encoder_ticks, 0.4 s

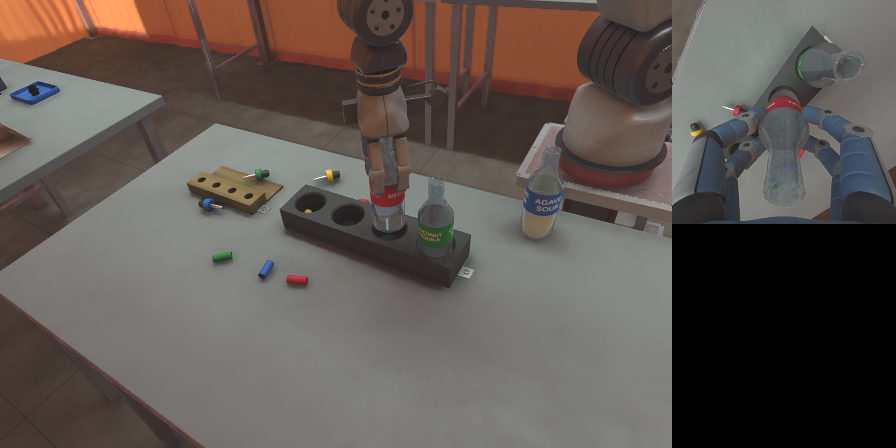R joints 40 13 123 0 43 -80, 620 -272 158, 0 0 -100, 77 64 0, 36, tips 19 -26 146, 18 27 146, -18 25 145, -18 -25 145. Torso joints 372. Base. Camera 1123 28 582, -58 -48 -66, -54 83 -13
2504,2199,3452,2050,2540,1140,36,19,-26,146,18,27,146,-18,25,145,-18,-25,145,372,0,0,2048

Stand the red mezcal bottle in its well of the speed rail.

2504,2231,3470,2050,2491,1140,22,18,5,132,20,-17,123,-16,-16,124,-16,16,124,372,0,0,2048
